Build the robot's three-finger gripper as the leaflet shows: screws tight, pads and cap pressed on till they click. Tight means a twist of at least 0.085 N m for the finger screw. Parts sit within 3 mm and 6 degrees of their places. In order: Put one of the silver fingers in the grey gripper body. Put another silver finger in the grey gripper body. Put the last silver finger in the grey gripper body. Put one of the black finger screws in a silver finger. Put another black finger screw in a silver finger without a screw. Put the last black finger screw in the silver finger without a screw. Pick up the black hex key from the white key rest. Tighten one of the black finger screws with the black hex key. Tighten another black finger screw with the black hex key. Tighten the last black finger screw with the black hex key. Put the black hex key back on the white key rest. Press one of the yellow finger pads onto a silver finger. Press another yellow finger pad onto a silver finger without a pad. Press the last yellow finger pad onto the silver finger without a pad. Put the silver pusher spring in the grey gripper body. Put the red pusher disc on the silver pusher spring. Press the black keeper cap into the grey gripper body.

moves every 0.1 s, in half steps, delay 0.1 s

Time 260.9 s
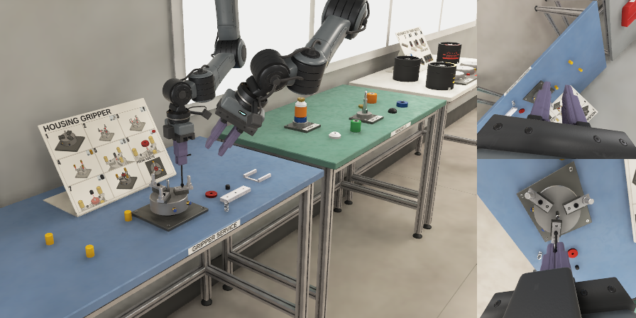C521 R460641610500600501450499587004e497572686 L490597519445582515417445496023e569532577

R500502498500610500500
R500502500500610500500
R500502500500610500500e517496475
R500502500500610500500e506498492
R500502500500608500500e504498499
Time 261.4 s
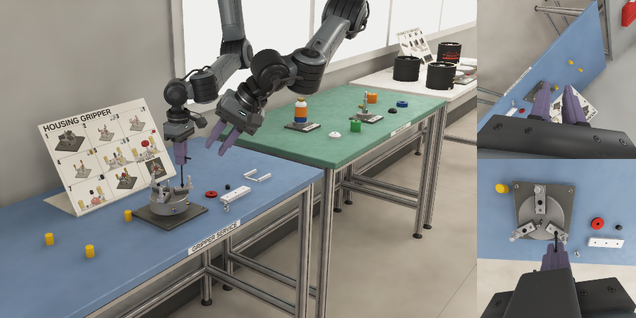C521 R460641610500600500551500586004e502571677 L490596519445582515417445496023e569532577

R500502500500610500500e503498497
R500502500500610500500e501498498
R500502500502608500500e500500500
R500502500500594500500e503498495
R500500502500574500500e503500497
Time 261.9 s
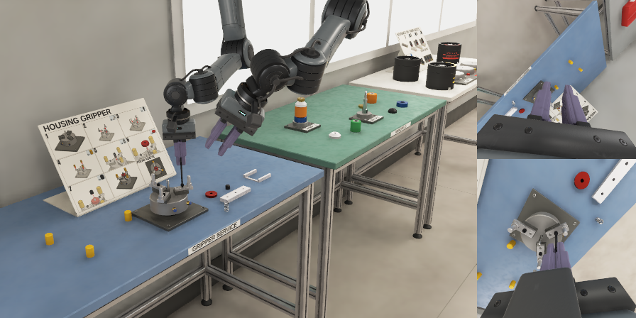C521 R460641610501600500600499499004e503571676 L490597519445582515417445496023e569531577

R500492500500540500500
R500486500e473504515
R500488500502484500500e468504522
R499496502502460500500e481502521
R500500500500428500500
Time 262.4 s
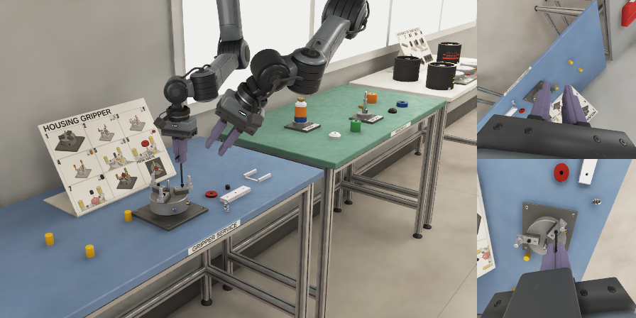C521 R460639610500600500595500470004e499572679 L490597519445582515417445496023e569531577

R502500500500402498500
R500500500498392499500
R500500500498388499500
R502500500498388500500
R500498500500388500500
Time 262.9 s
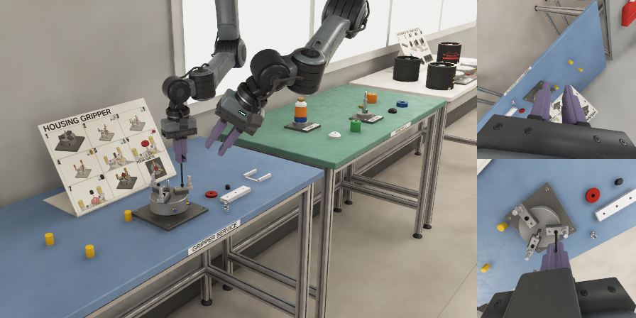C521 R460639610501600500589499546004e496572686 L490597519445582515417445496023e569531577

R500498500500390500500
R498500500500390500500
R498500500500390498500
R500500500500388498500
R500500500500388500500
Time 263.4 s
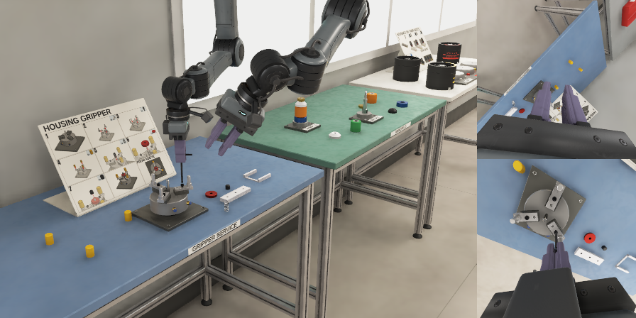C521 R460639610500600501502499600004e495571691 L490597519445582515417445496023e569531577

R500500502500388500500
R500500500500390498500
R500500500500390498500
R500500498500388500500
R498500499500388500500
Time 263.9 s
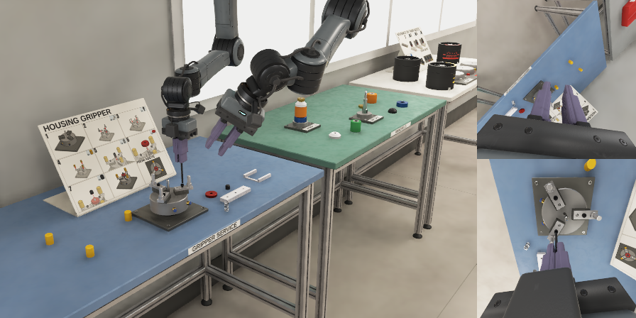C521 R460639610500600501408500540004e494571693 L490597519445582515417445496023e569531577

R500500498500390500500
R500500500500390498500
R500500500500388498500
R500500500500388500500
R500500500500388500500
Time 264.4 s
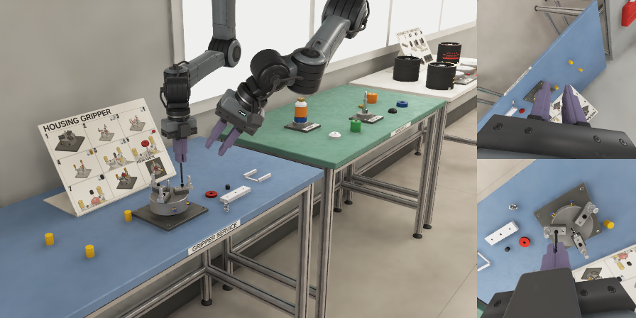C521 R460639610500600500421500438004e491572690 L490597519445582515417445496023e569531577

R500500500500390500500
R500500498500390500500
R500500500502388500500e472500480
R500500500502388500500e486502485
R502500500500390498500e498502492
